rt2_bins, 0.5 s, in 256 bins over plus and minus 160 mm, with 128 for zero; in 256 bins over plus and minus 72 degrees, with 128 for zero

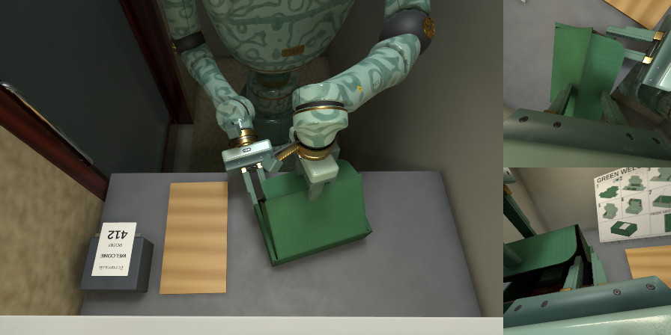R 484 -181 963, 99 1 -15, 1 -100 -3, 17. L 497 -87 1018, 14 0 -99, -99 -3 -14, 53. Base. Camera 708 -246 1597, -43 9 -90, 26 96 -2

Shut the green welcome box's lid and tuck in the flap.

0 127 113 123 124 160 144 255 128 128 128 128 129 129 132 128 128 128
